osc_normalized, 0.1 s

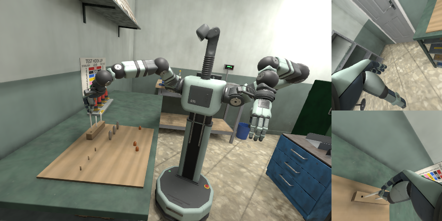R 585 -446 161, 0 1 -100, -10 -99 -1, 0, tips 13 32 104, 14 47 105, 5 37 56, -8 35 50. L 505 267 242, 0 0 -100, -100 0 0, 81, tips 13 10 103, 18 -89 104, 3 -89 105, -11 -90 102. Base. Camera 1077 158 455, -87 -35 -34, -41 91 11

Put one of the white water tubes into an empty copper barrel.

[-0.064, -0.058, 0.107, 0.000, 0.002, 0.022, 1.00, 0.000, 0.000, 0.000, 0.000, 0.000, 0.000, 0.000, 0.000, 0.000, 0.000, 0.000, 0.000, 0.000, 0.000, 0.000, 0.000, 0.000, 0.000, -1.00, 0.000, 0.000, 0.000, 0.000, 0.000, 0.000, 0.000, 0.000, 0.000, 0.000, 0.000, 0.000, 0.000, 0.000, 0.000]
